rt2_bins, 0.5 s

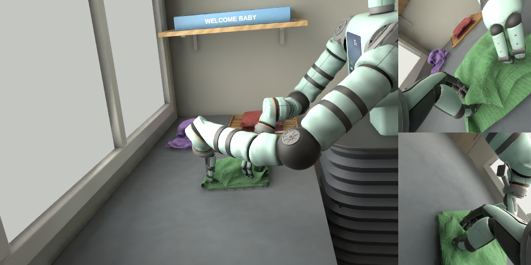R 387 86 805, 0 -1 -100, 71 71 0, 27, tips 12 19 104, 18 59 105, 3 59 105. L 523 109 803, 0 0 -100, -17 99 0, 26, tips 13 -20 105, 18 -58 105, 3 -59 105. Base. Camera 323 1092 1290, 21 -92 -32, -98 -19 -9

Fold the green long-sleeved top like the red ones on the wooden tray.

0 128 129 156 128 128 128 172 128 129 128 128 128 128 128 128 128 128 132 156 128 128 128 171 128 128 128 128 128 128 128 128 128 128 128 128
